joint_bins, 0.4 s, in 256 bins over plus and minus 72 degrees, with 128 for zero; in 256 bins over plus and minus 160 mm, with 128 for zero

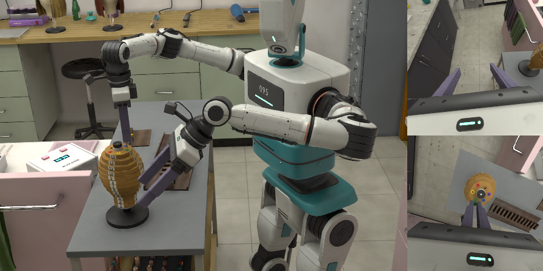R joints 114 13 -98 56 111 -101 59, 557 -107 292, 0 0 -100, -28 -96 0, 10. L joints 117 56 -100 95 -89 58 21, 632 252 326, 66 -25 -71, -36 -93 -1, 91. Torso joints 402. Base. Camera 946 1288 994, -37 -81 -45, -90 44 -6

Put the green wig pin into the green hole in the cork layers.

127 129 128 130 127 129 129 0 128 128 128 128 128 128 128 181 128 128 128 128
